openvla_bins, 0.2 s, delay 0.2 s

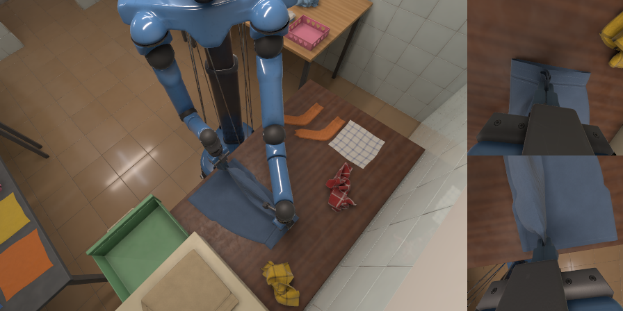R -43 53 1183, 28 58 76, -71 67 -24, 4. L 228 315 1110, 14 47 87, -71 66 -24, 6. Base. Camera 1232, -8 -42 -90

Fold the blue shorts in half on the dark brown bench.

128 128 128 128 128 128 10 128 128 128 128 128 128 11 133 122 128
